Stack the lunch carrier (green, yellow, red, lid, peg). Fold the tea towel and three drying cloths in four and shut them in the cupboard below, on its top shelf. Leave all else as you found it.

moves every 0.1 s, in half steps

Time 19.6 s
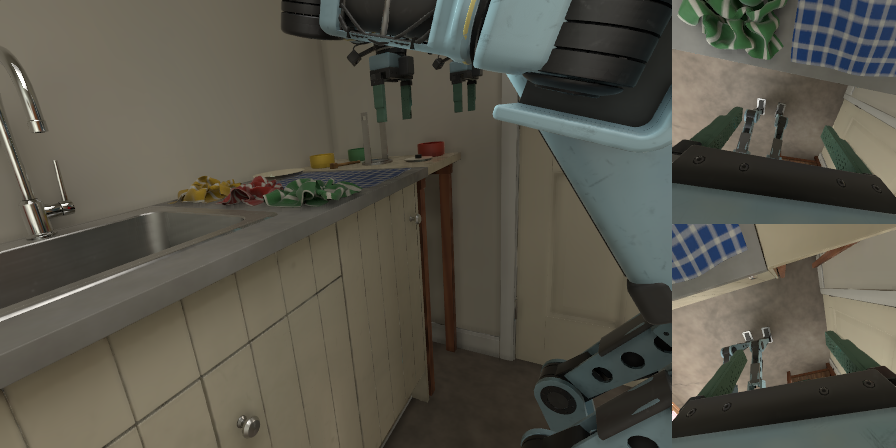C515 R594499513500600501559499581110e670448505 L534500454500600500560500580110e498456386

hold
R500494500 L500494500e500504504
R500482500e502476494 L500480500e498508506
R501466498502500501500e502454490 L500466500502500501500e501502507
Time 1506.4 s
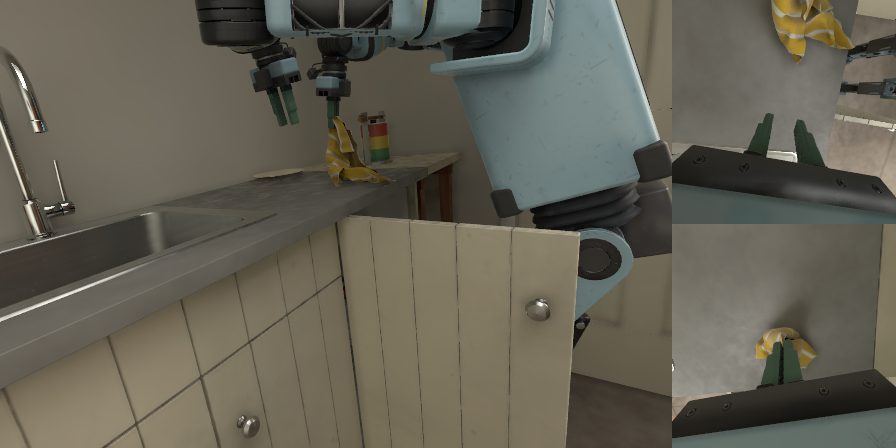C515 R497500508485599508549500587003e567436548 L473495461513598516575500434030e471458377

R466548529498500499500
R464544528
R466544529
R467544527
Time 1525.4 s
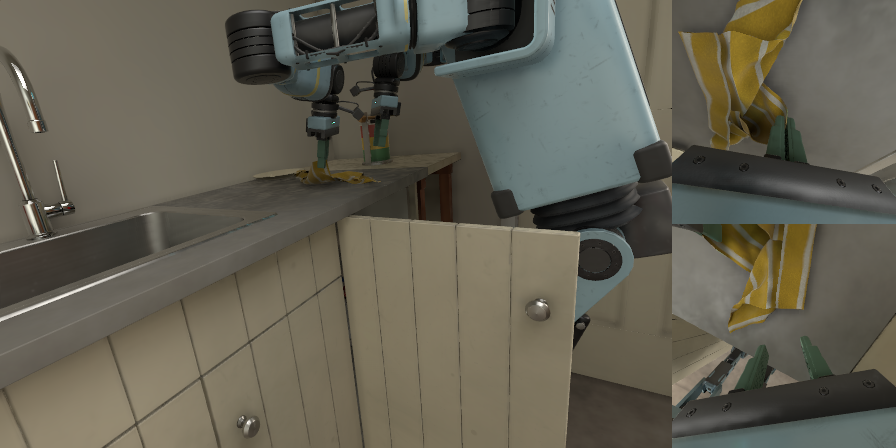C515 R529515507478597497487500599046e588447567 L488525486483598511466504406002e472465407

R497506486501532498500 L495494491494474482500
R495504487501532498500 L496494494494474482500
R495504487500534500500 L497494492494474482500
R497506488500534500500 L499494493494476484500
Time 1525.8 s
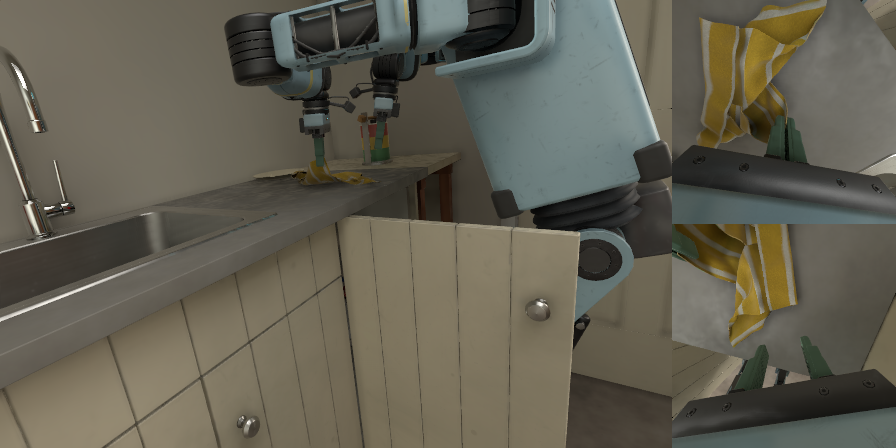C515 R528516504479598503516500599046e583446564 L487523484496600504488503401002e472466407

R497506486499532497500 L496492494494476484500e500496500
R495506487499532497500 L498494495496476483500e500498496
R493506486500532500500 L496496494498476484500
R494508484500532500500 L497498492502476486500
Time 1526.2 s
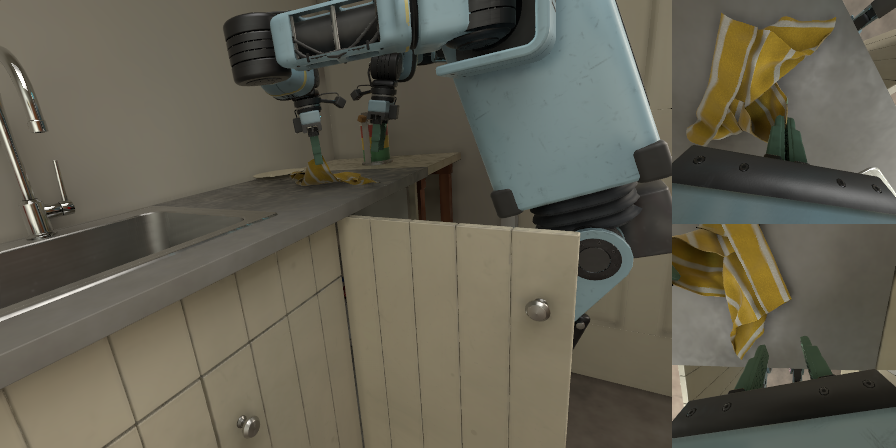C515 R526518500481598508539500592046e577446560 L487522482508600501507501400002e472466405

R494508484501532498500 L496498494503476488500
R492506483500532500497 L496498494503478488500
R492508483498532499500e474498478 L496498494503478488500
R492508483498532499500 L498498495505478487500
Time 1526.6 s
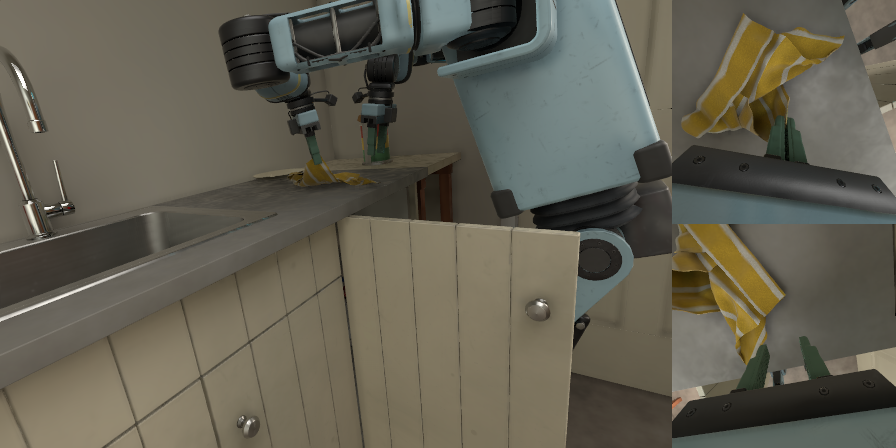C515 R525520497484598511561501580043e571447556 L486521481516599506524502403002e471468401

R492508483498532499500 L498500495505478487500
R492508483498532499500 L498498495505478489500
R492508483501534498500 L496498494503476488500
R492508483501532498497 L496498494503476488500
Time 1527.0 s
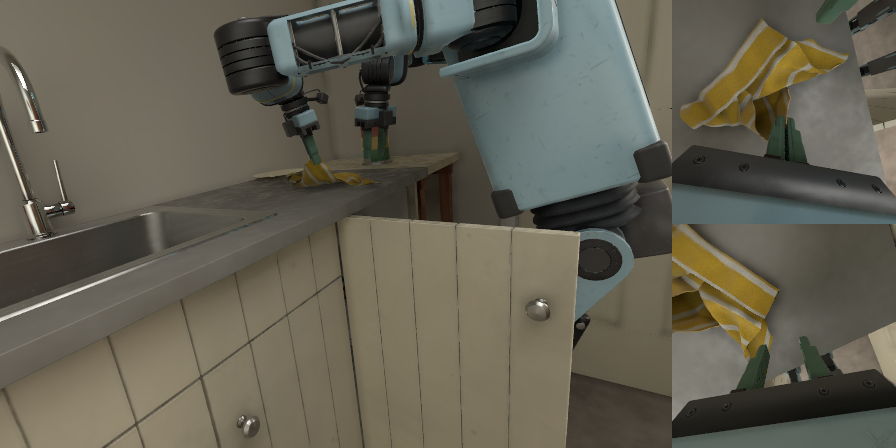C515 R523521493488598515579500562042e566448551 L485521480523596513541502409002e471470396

R492508483498532499500 L496500494505478487500
R492508483498532499500 L495498496505478489500e499502476
R494508484500530500500 L495498496503480488500
R495506487500526500500 L497498497504482491500
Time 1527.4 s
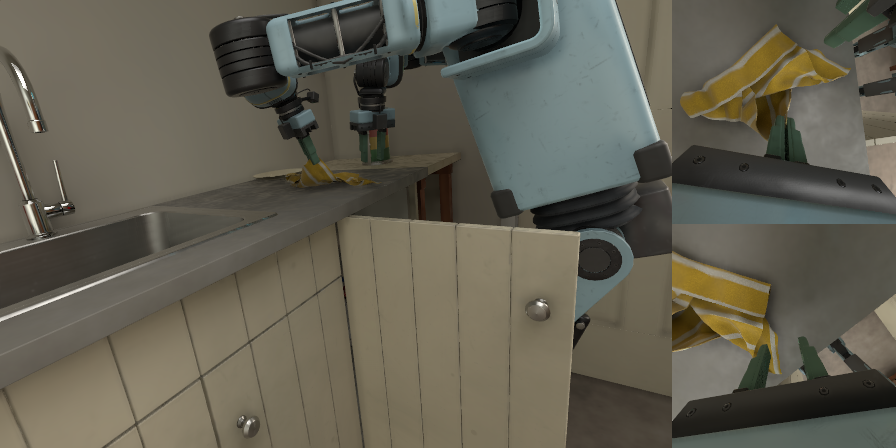C515 R521523490492598516591500542040e562450547 L484521479529594520555501416002e471471391

R496504490498518499500 L497500497502488494500
R496502494500510500500 L498500499502494496500
hold
L500500500
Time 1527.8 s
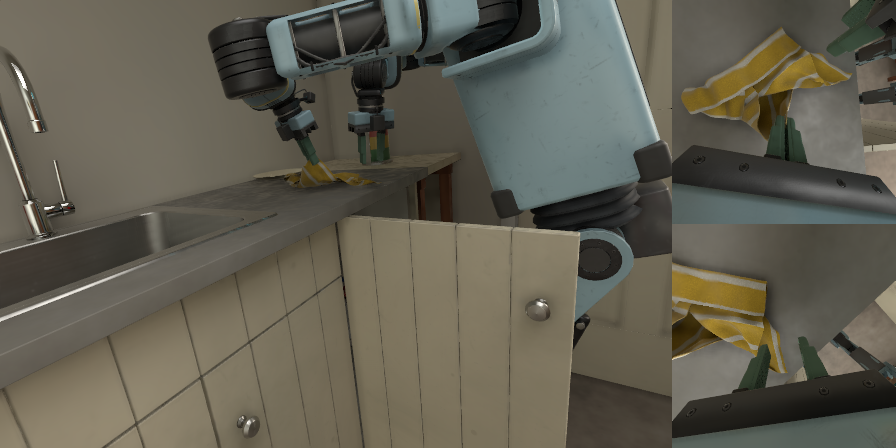C515 R521523489494598516593500536040e560450545 L484521479530593522559500419002e471472389

hold
hold
R499502497498498499500
R497504492498496499497
R494506482498494499500e490498487
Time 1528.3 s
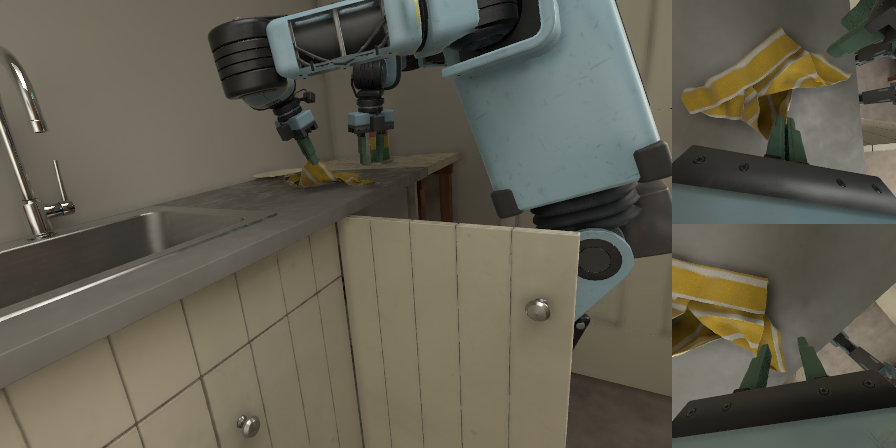C515 R520524487494599515593500538037e560451545 L484521479530593522558500419002e471472389

R492510473498490499497
R488512467498486499500
R487516464498484499497
R486516466498486499500
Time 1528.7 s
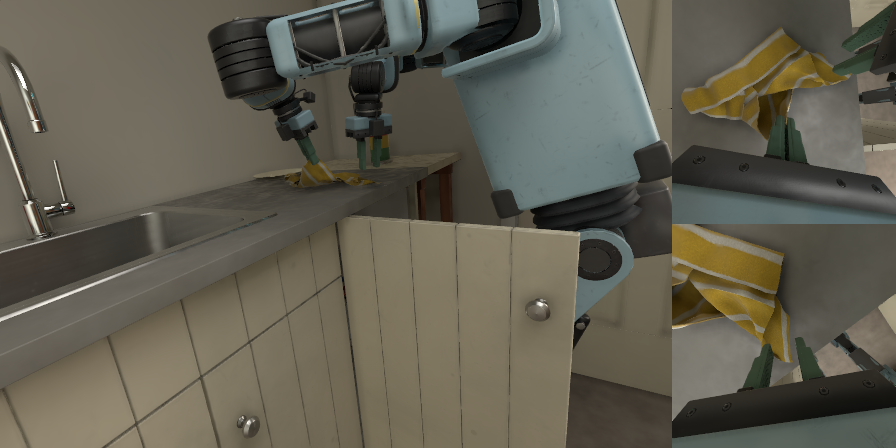C515 R518527480493599513588500547032e556452540 L484521479530593522558500419002e471472389

R489518469498488499500
R492522477498492499500
R496526485498496499500
R498526490
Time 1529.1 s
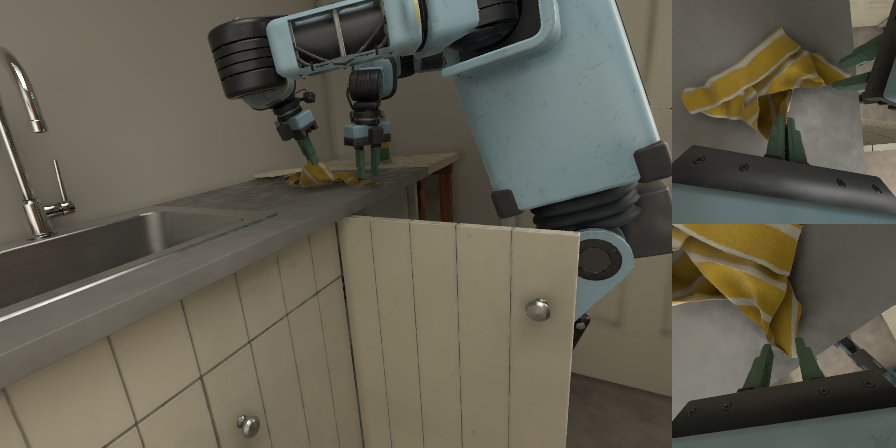C515 R517532476493599512586500552032e553456536 L484521479530593522558500419002e471472389

R498522495
R499516497
R501510498
hold
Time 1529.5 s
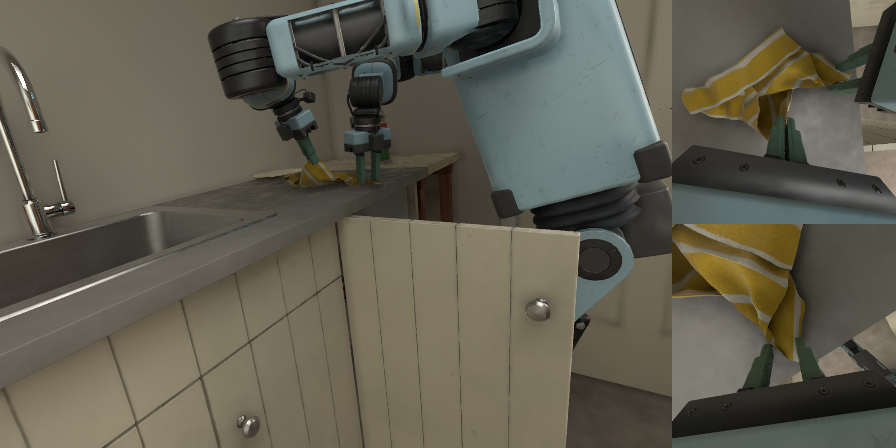C515 R516535475493599512586500551032e552459535 L484521479530593522558500419002e471472389

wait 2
R500502500
R499504502
R499506502
R500506500
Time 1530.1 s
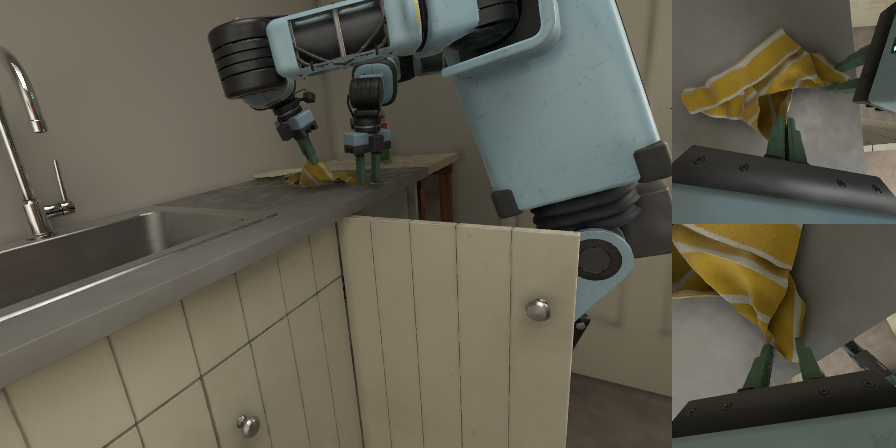C515 R516536475493599512586500551032e552459535 L484521479530593522558500419002e471472389

R500506500
R500506500
R499508502
hold
hold
R500506500
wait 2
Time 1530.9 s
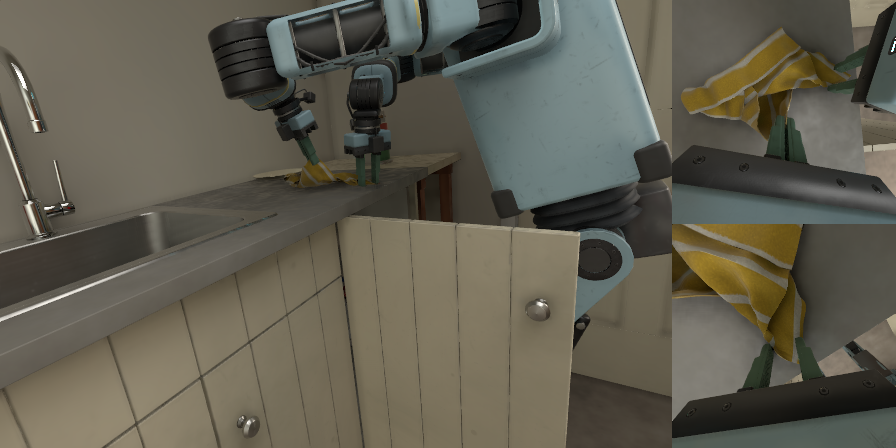C515 R516536475494599512586499551032e552460535 L484521479530593522558500419002e471472389

hold
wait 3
R500504500500500500492
hold
R499506502
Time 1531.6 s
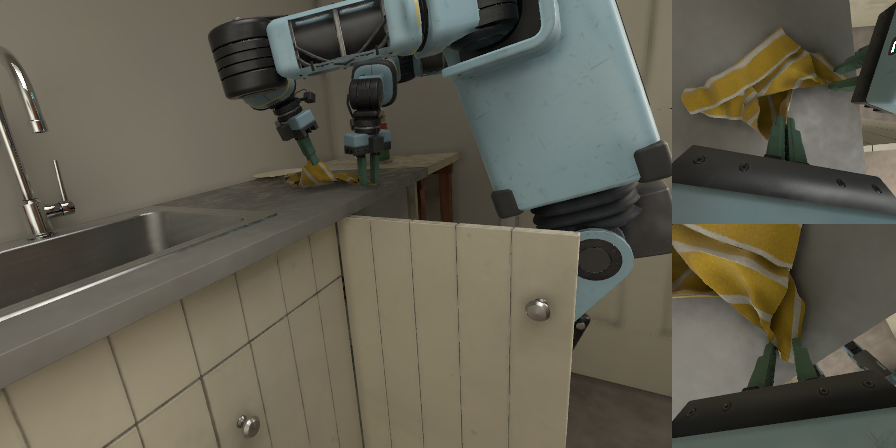C515 R516536475494599512586499551024e552460535 L484521479530593522558500419002e471472389

hold
R500506500499500502496
hold
hold
hold
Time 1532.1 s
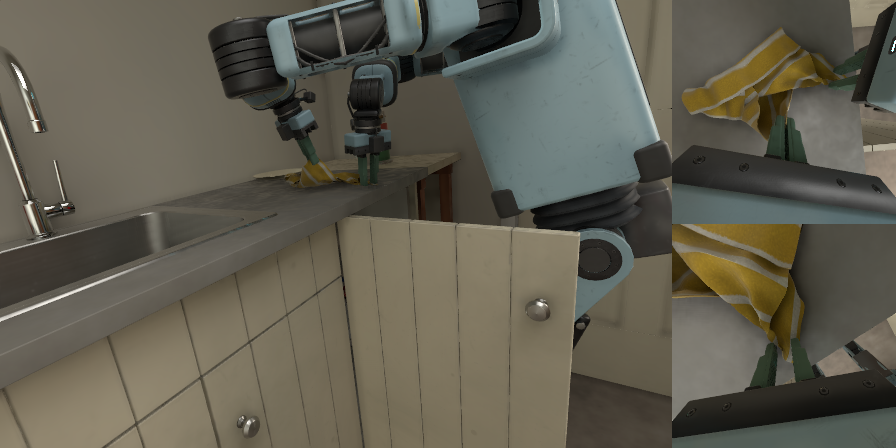C515 R516536475493599512586500551021e552460535 L484521479530593522558500419002e471472389

R498506499500500500493
hold
hold
hold
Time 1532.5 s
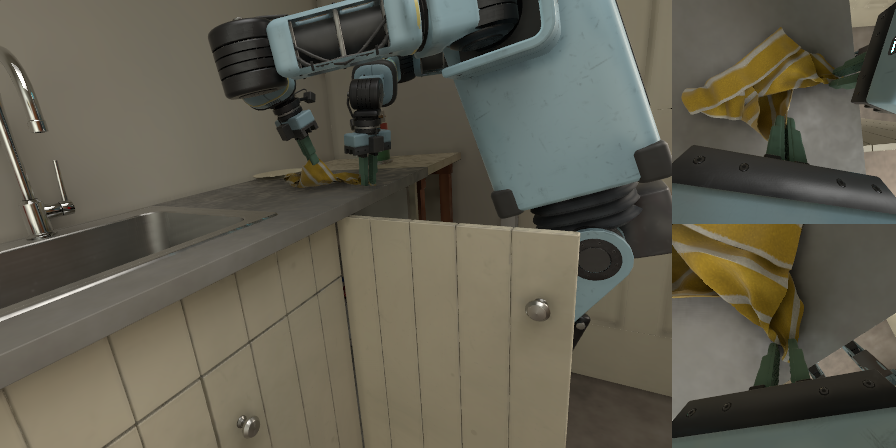C515 R516536475494599512586499551014e552460535 L484521479530593522558500419002e471472389

R499506502500500500496
hold
hold
hold
R500506500502500501494
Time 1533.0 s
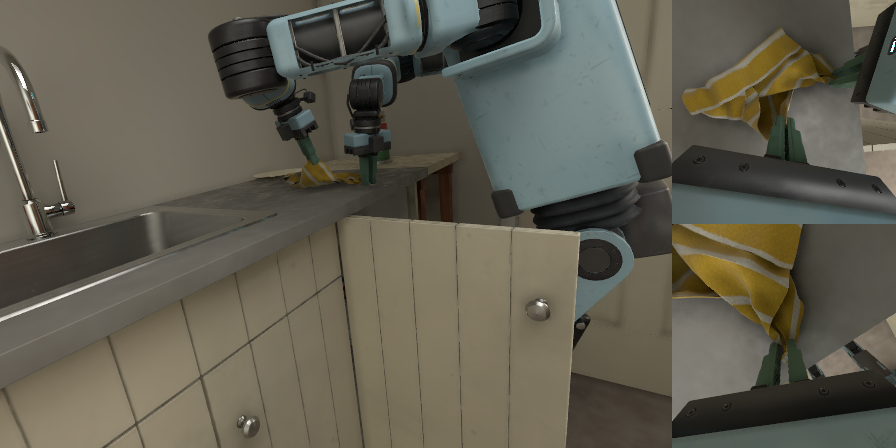C515 R516536475494599512586499551006e552460535 L484521479530593522558500419002e471472389

R500506500502500501494
R500506500500500500504
L500500500
R500506500500500500495
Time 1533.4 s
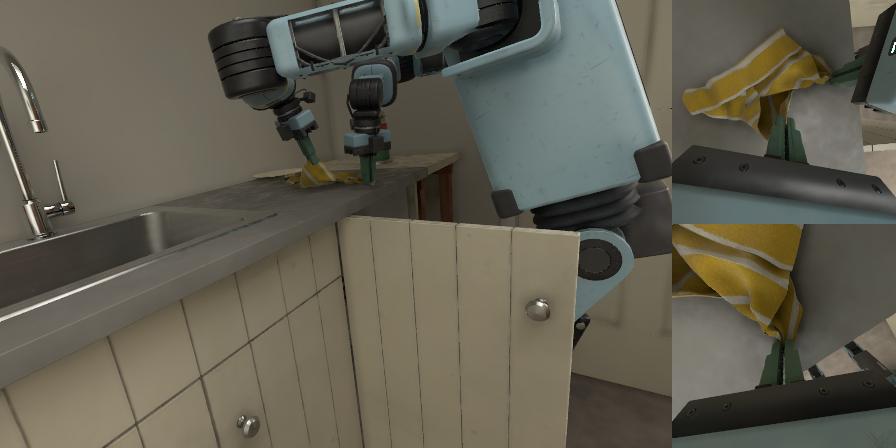C515 R516536475494599512586499551005e552460535 L484521479530593522558500419002e471472389

hold
hold
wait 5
R501502503500496500500 L500498500500498500500
R504492506500492500500 L498494499501496498500
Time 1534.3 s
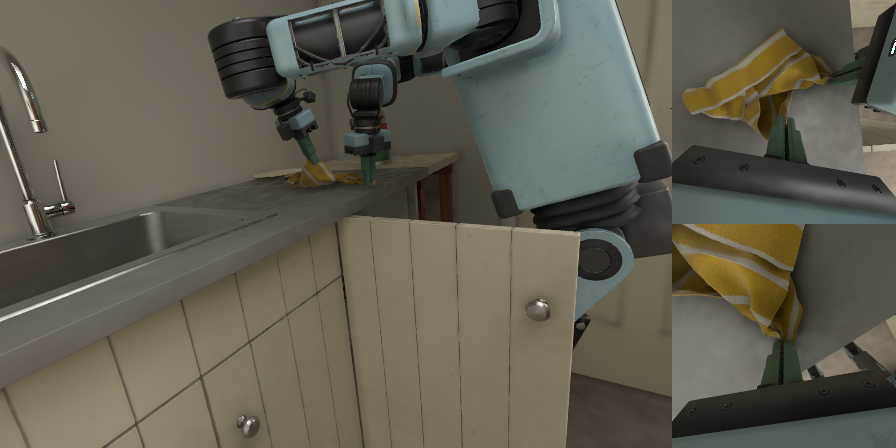C515 R516536475493599512585499553003e552460535 L484520479530593522559500419002e471472389

R508474512499484502500 L499484497501494498500
R510456517499476502500 L500474496501492498500
R512446523500470500500 L501470494503490497500
R514446523500468500500 L501470492503490497500
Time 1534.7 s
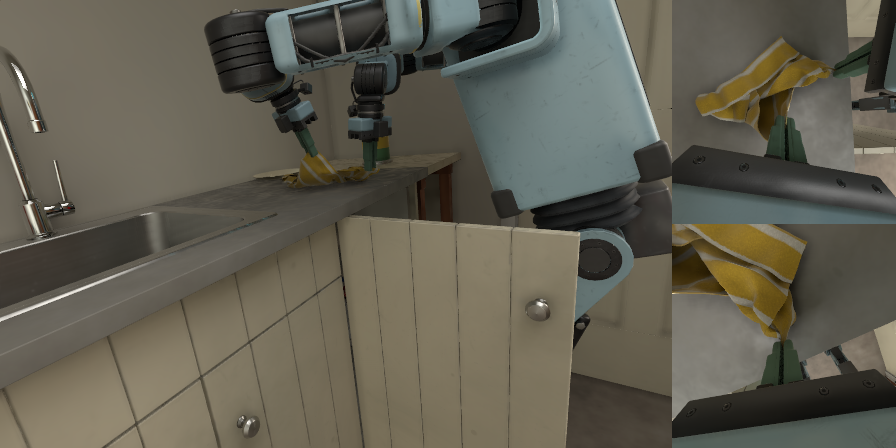C515 R519526479490599510573500568003e556454540 L484515478530592526564500423002e471471387

R513452521500466500500 L501472492501492498500
R511460520500468500500 L502472494501494498500
R510466522500468500500 L502474494501494498500
R511468520500468500500e528474527 L503474493
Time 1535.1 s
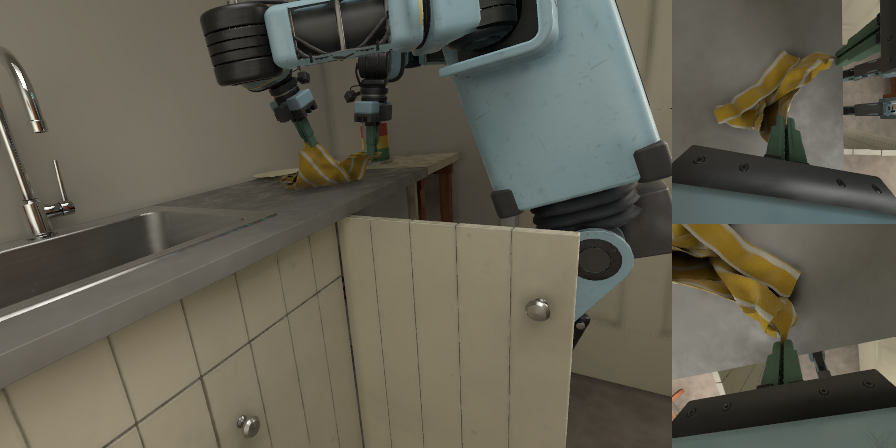C515 R521518484487599508554500584003e562449547 L484509476530591528568500427002e471468384

R511470520500470500500 L505476493500496500500e499482491
R511470520500470500500 L505476493500496500500
R511468520499468502500 L503474493500496500500
R511468520501468503500 L503474493501496498500
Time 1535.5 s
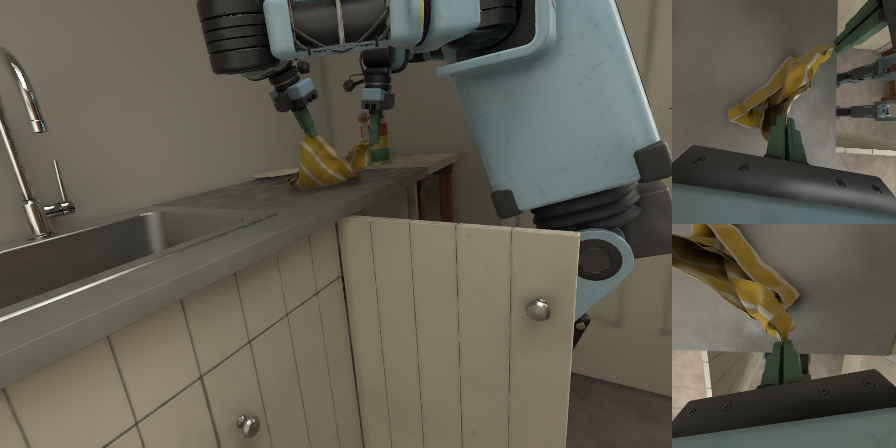C515 R523511488485599505536501593003e568445552 L485504475529591529570500428002e471465382

R511470520502468501500 L505474493501494498500
R511470520500470500500 L505476493
R511470520500470500500 L503476493500496500500
R511468520499468502500 L503476493500496500500
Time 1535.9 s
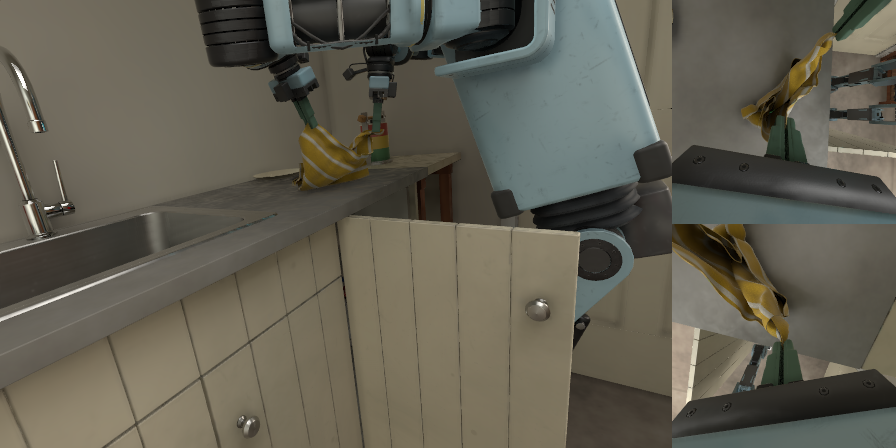C515 R526504493484599501510500600003e574443557 L486498473529591530573500431002e471463381

R511470520499468502500 L503474493500494500500
R511468520502468501500 L505474493
R513468521502468501500 L505474493501496498500
R511466520502470501500 L505472493502496501500
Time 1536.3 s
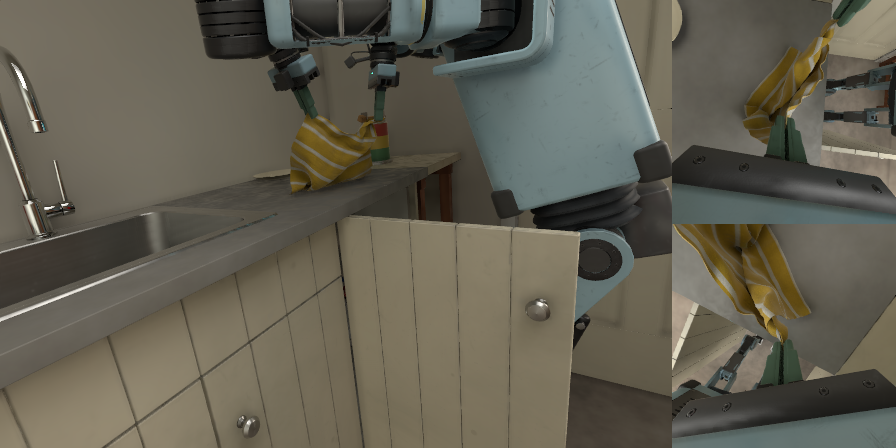C515 R529497497483598498485500599003e581442562 L487492471528591532575500434002e471461379

R510462522504470502500e529484513 L508468491503496503500
R508456523505468504500e532478512 L512464488505498504500
R509452524507468505500e530482511 L514460487504498506500e503480482
R509450524508468506500 L517460486504498506500e504476484
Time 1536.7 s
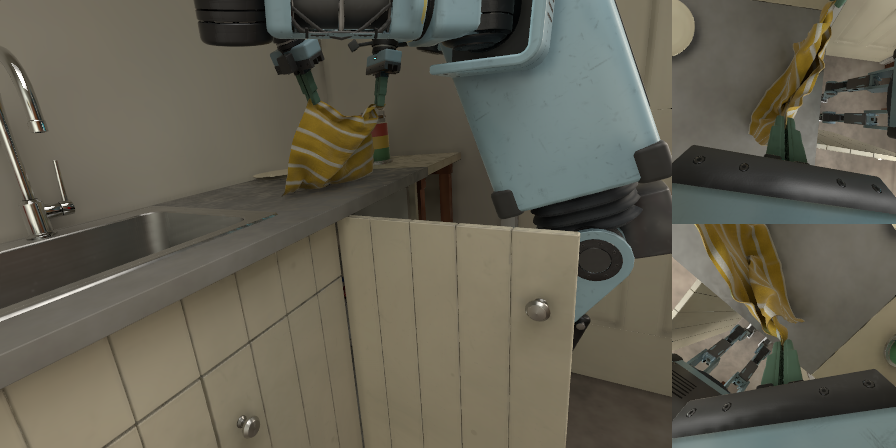C515 R531487502480598498462495592003e588439565 L490483469523591535576506435002e471457376

R507450525508468506500 L516458487506498507500e505476483
R507452525507468503500 L514462487506498507500
R507450525507468505500 L514460487506498507500
R508450523508468506500 L514458487506498507500
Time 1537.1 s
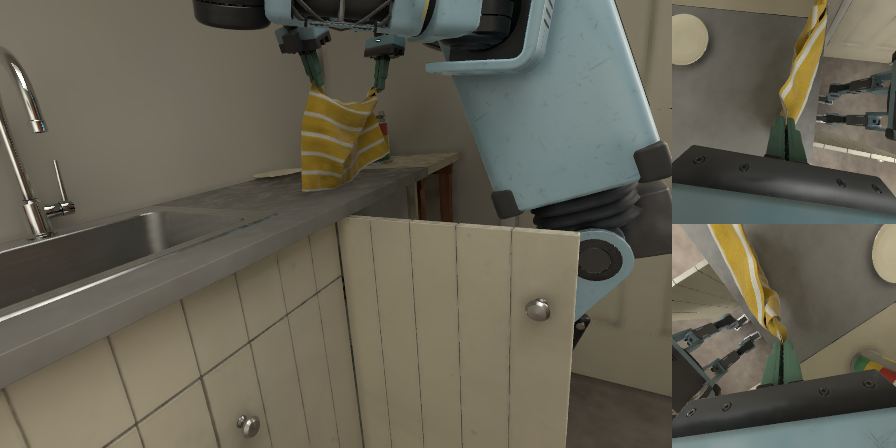C515 R533476508477597498441488580003e594436567 L493475466518590540577513437002e473453373

R508452521508470506500 L515460485506498507500
R510454517508470506500 L516462483506500507500
R514458508509472504500 L516464483506500507500
R520462498509474504500 L517464481506500507500
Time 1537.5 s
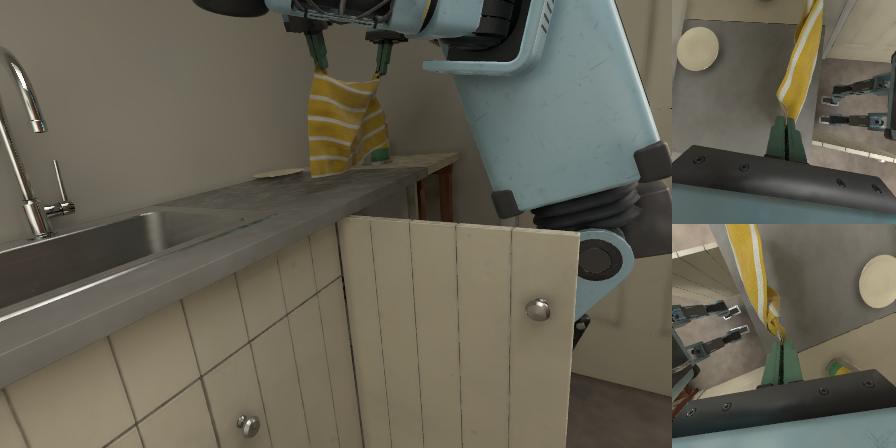C515 R536466511474596499426481564003e598434567 L497466462513589544576520438002e474449370

R523464492509476504500e515478496 L516464478506500507500
R524466491510478502500 L516466478506500507500
R522468490509480504500 L515468480504500506500
R518474488507482503500 L513474484505500504500
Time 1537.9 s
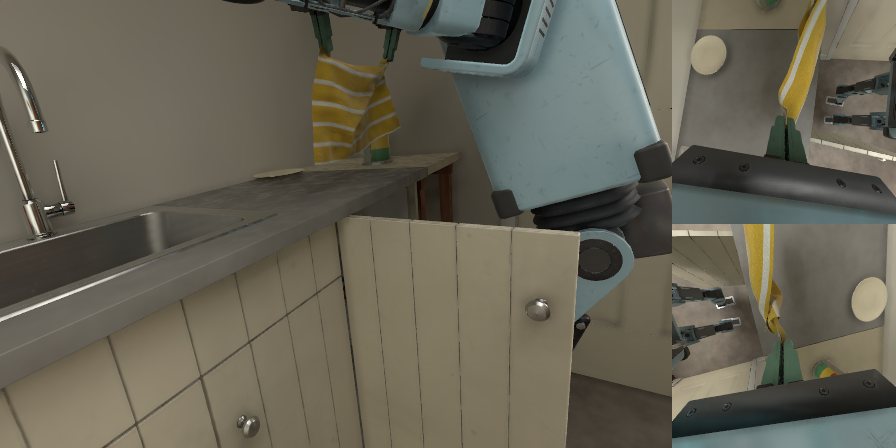C515 R541459508471596501417474550003e601430567 L500459458508588547575526439002e476446366

R511482494506488502500 L509482489
R508490497 L505490493501500503500
R503496499500498500500
hold
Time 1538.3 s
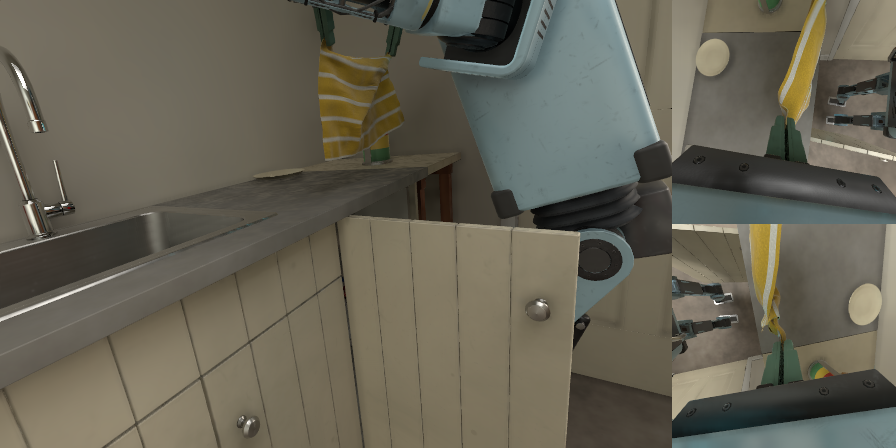C515 R542457508470595502415473546003e601428566 L501457457507587548575528439002e476445365

R500502500
hold
hold
hold
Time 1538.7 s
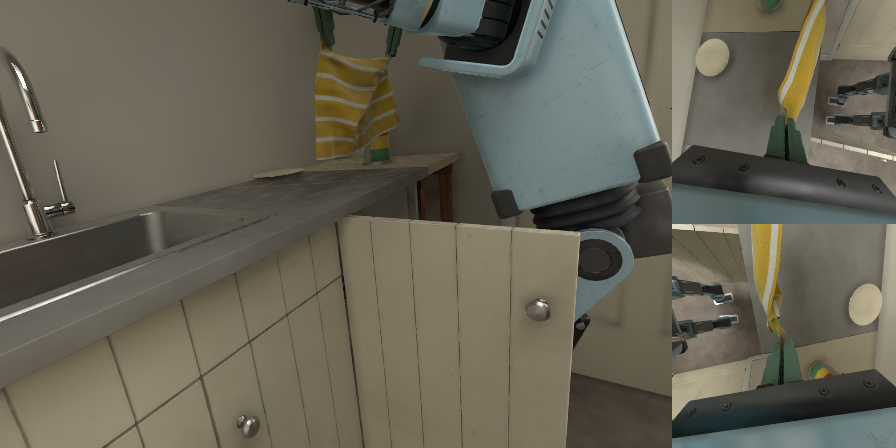C515 R542457508470595502415473546003e601429566 L501457457507587548575527439002e476445365

hold
hold
hold
hold
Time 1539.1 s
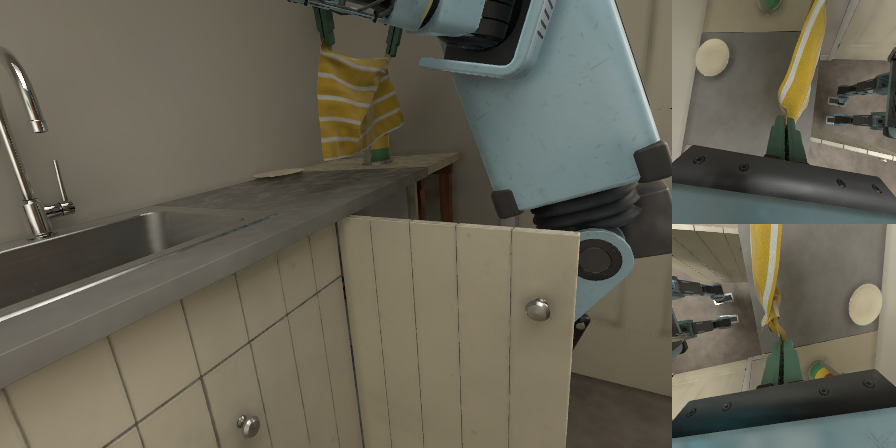C515 R542457508470595502415473546003e601429566 L501457457507587548575527439002e476445365

hold
hold
hold
hold
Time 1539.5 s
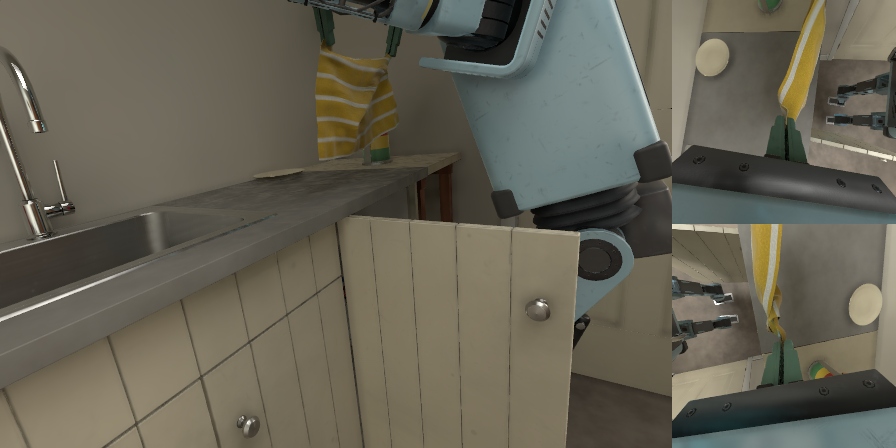C515 R542457508470595502415473546003e601429566 L501457457507587548575527439002e476445365

hold
hold
hold
hold
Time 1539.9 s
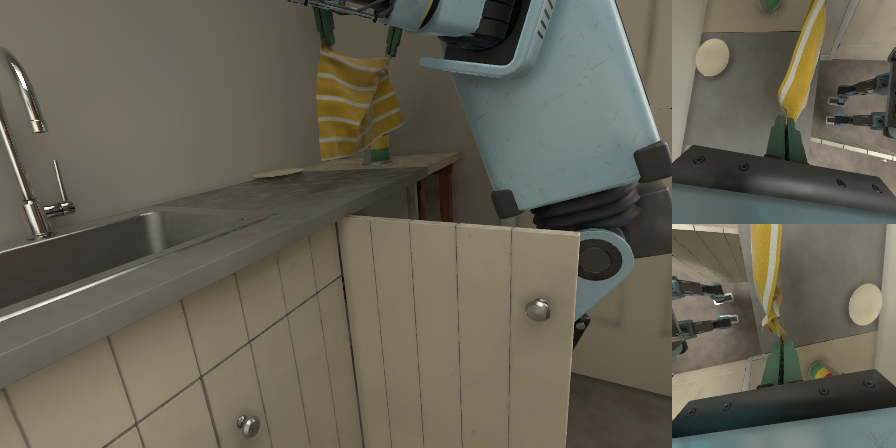C515 R542457508470595502415473546003e601429566 L501457457507587548575527439002e476445365

hold
hold
hold
hold
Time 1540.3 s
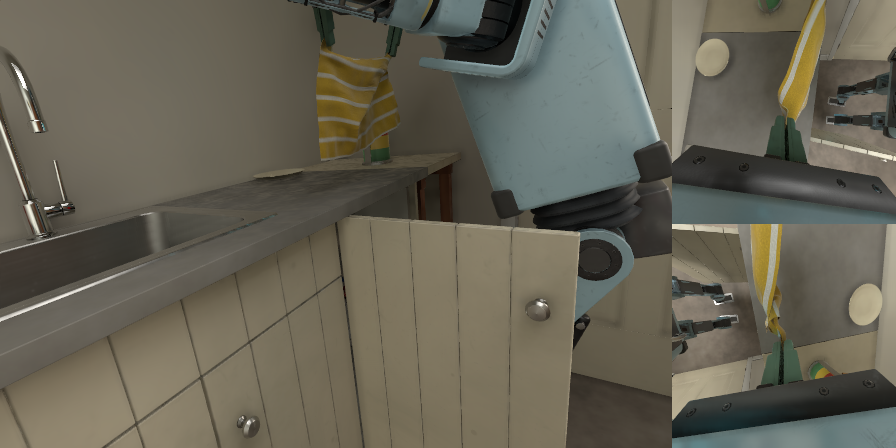C515 R542457508470595502415473546003e601429566 L501457457507587548575527439002e476445365

hold
hold
hold
hold
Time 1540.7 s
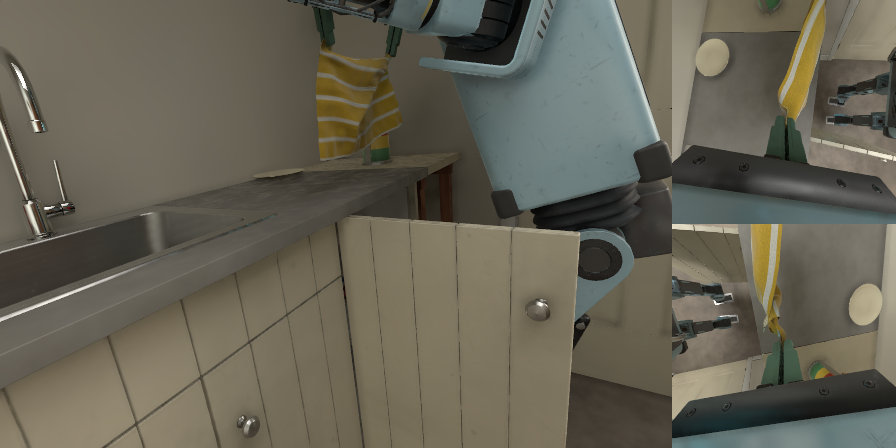C515 R542457508470595502415473546003e601429566 L501457457507587548575527439002e476445365

hold
hold
hold
hold
hold
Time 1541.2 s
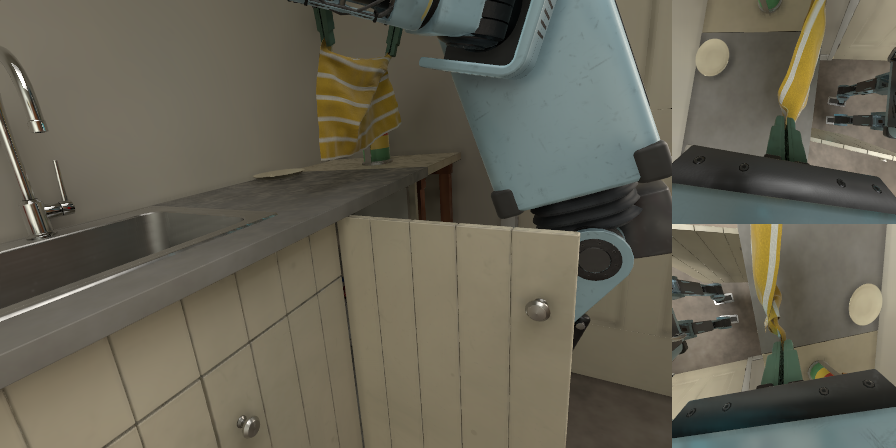C515 R542457508470595502415473546003e601429566 L501457457507587548575527439002e476445365

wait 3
R500500500503496499500 L501500498
R503502499503492499500 L500500496
R505506498503486497500 L501500494501500498500
R506510496504482495500 L501502492499500497500
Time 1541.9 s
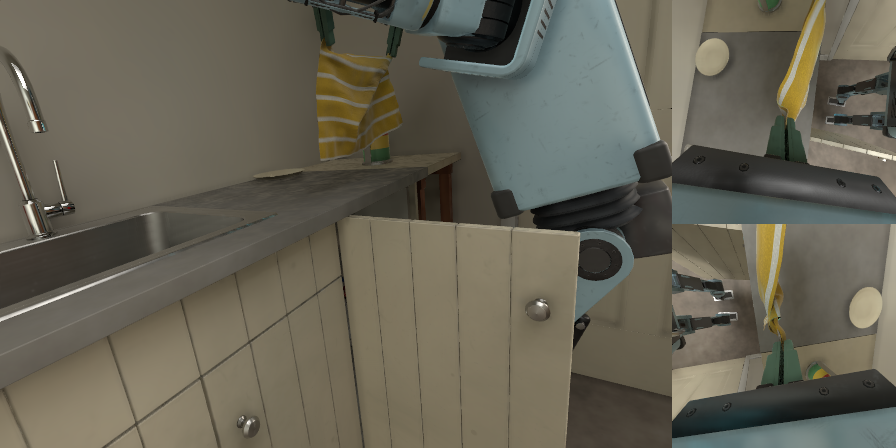C515 R543457508471596502413473541003e601429566 L501457456507587548575527439002e476445364

R506510496505480493500 L501502492
R507510499507480494500 L501502492498500499500
R507510499507480494500 L502500490
R508510497505480493500 L502500490499500497500
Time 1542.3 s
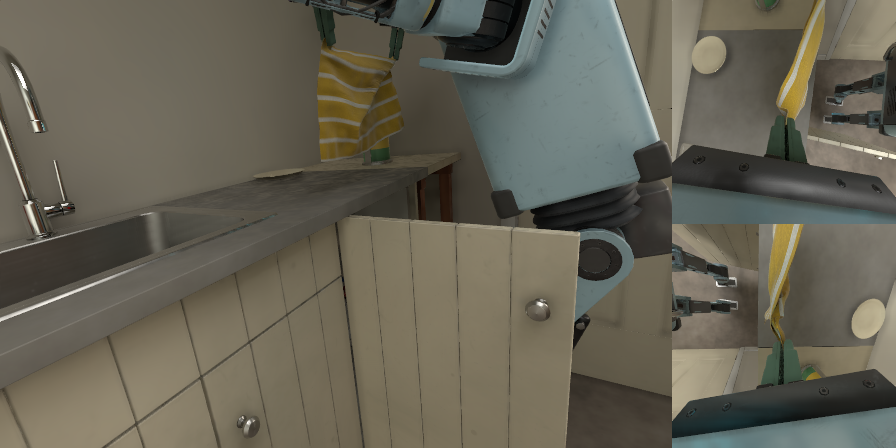C515 R544460507475597502406476526003e599430566 L501457454508588547575526439002e477446363

R508510497505480493500 L502502490
R508510497504480495500 L501502492498500499500
R508510497506480496500e498500499 L501500492498500499500
R507510499507480494500 L501500492499500497500
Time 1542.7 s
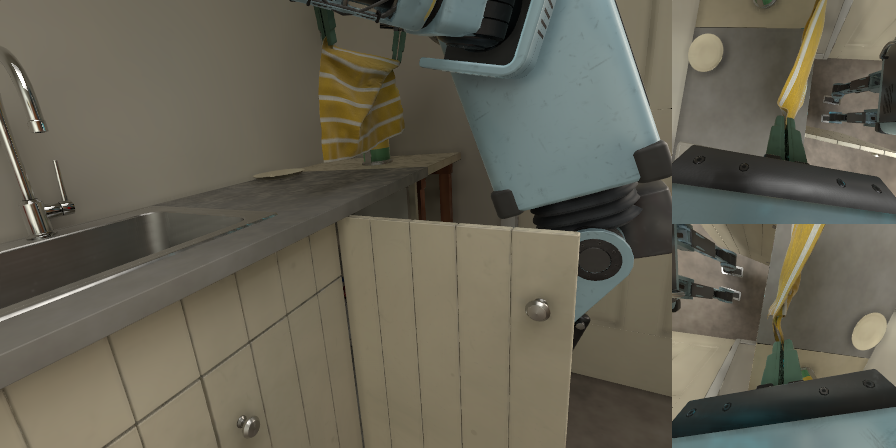C515 R546462506479598502403479510003e598431566 L502457452510588546575524439002e477446362

R507508499505480493500 L502502490499500497500
R505508498504484495500 L501502492498500499500
R503506497503488497500 L500500496
R503504499 L501500498
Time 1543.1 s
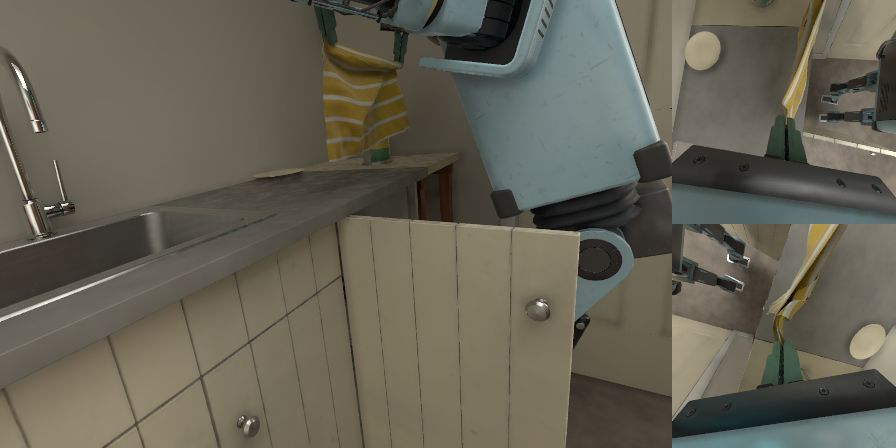C515 R547463506482598503402482499003e596432566 L502458451511588546576523439002e478446360

R502502501501498498500 L501500498
hold
hold
hold
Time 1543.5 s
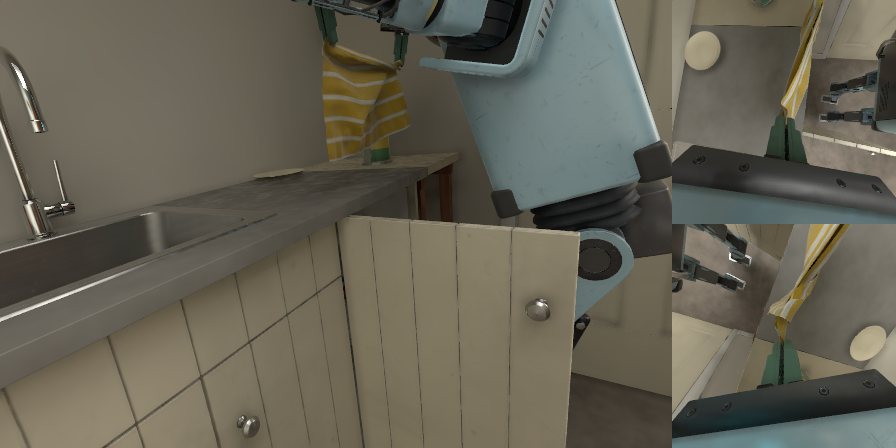C515 R547464506483598503402483497003e596432566 L502458450510588546576523439002e478447360

hold
hold
hold
hold
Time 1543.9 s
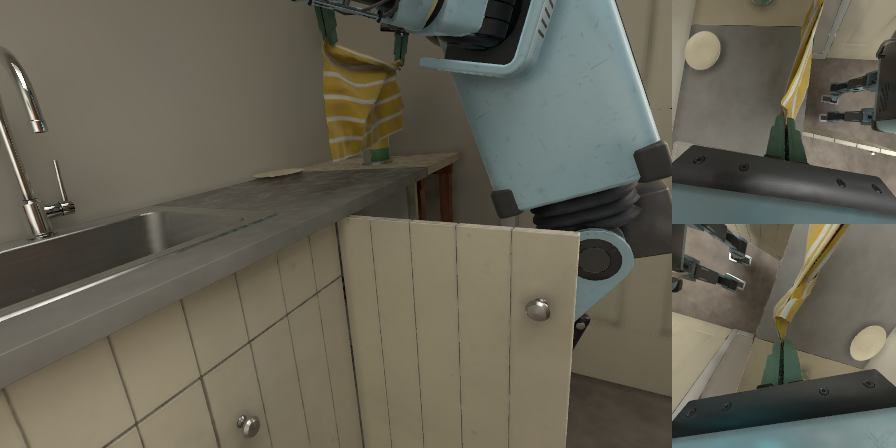C515 R547464506483598503402483497003e596432566 L502458450510588546576523439002e478447360

hold
hold
hold
hold
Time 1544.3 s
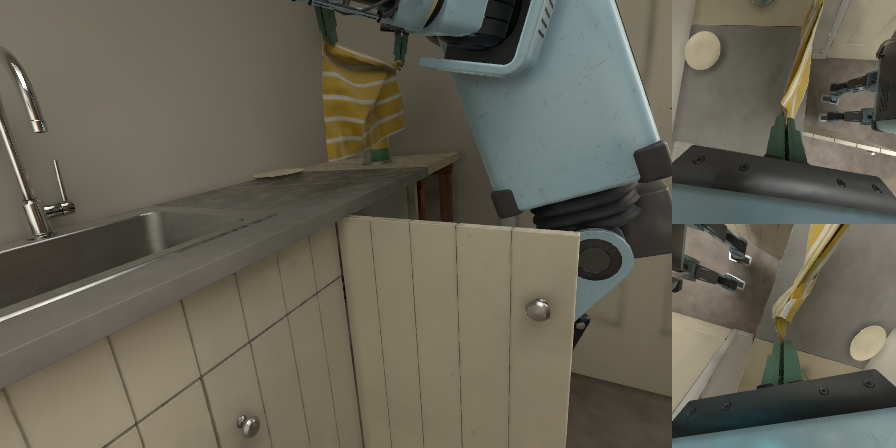C515 R547464506483598503402483497003e596432566 L502458450510588546576523439002e478446360

hold
hold
hold
hold
hold
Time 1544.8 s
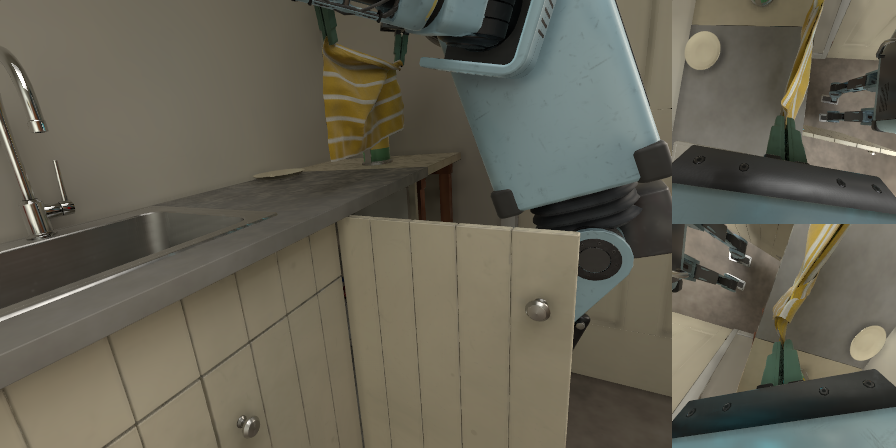C515 R547464506483598503402483497003e596432566 L502458450510588546576523439002e478446360

hold
hold
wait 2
R500500500500502500500
R500500500500506500500
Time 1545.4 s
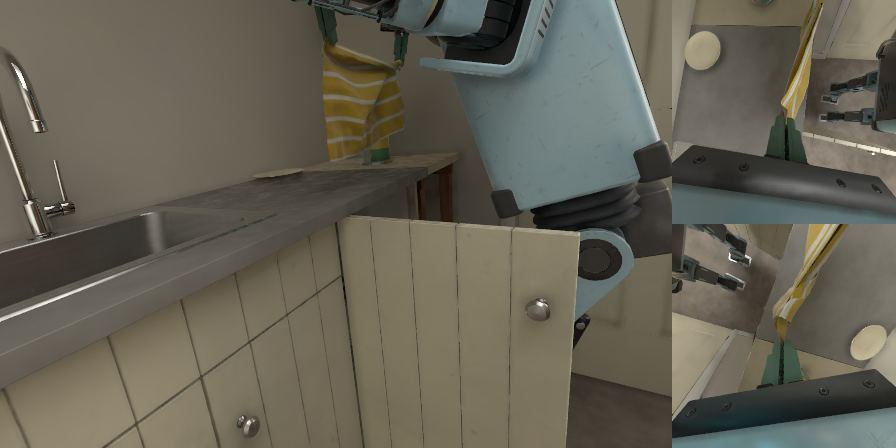C515 R547464506483598504402483498003e596432566 L502458450510588546576523439002e478447360

R501500498499514502500 L501502498498500499500
R503502497497522501500 L503502497
R503504497497528501500 L503502497
R503504497497532501500 L503502497501500498500
